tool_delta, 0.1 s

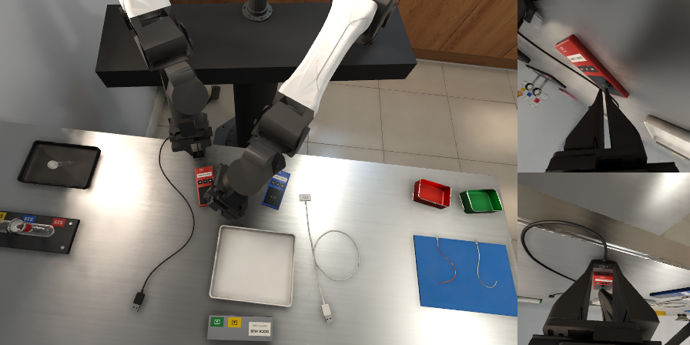R -117 574 275, 10 84 -54, 98 1 20, 25. L -85 568 166, -69 64 -35, 72 56 -40, 3. Camera 588, 4 93 36, 100 -4 0

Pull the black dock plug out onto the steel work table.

R501500499500500500490 L500500500500500500501
